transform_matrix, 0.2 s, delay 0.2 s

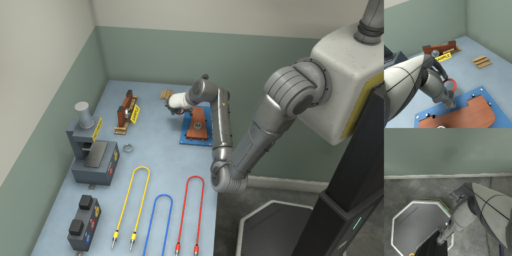R 82 -330 632, -5 72 -69, 26 -66 -70, 104, tips 9 -10 133, 25 112 135, 6 113 135, -11 113 131. L 565 281 888, 25 -20 -95, -64 -77 -1, 22, tips 15 -23 122, 17 -75 124, 7 -48 69, -11 -45 62. Base. Camera -371 835 1904, 58 -38 -72, -55 -83 0
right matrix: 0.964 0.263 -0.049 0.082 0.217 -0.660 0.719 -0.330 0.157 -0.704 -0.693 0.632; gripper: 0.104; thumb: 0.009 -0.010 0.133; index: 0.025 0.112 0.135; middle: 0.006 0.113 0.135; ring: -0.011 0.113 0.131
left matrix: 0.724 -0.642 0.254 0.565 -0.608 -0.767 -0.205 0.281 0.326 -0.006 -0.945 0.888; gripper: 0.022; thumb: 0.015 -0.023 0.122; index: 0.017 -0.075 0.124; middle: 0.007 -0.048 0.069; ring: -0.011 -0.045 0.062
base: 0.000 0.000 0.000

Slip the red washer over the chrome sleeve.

right matrix: 0.963 0.264 -0.049 0.082 0.217 -0.661 0.718 -0.330 0.157 -0.702 -0.694 0.632; middle: 0.007 0.113 0.135
left matrix: 0.726 -0.642 0.247 0.517 -0.608 -0.767 -0.206 0.292 0.322 -0.001 -0.947 0.884; gripper: 0.007; thumb: 0.016 -0.029 0.121; index: 0.018 -0.069 0.122; ring: -0.010 -0.044 0.063
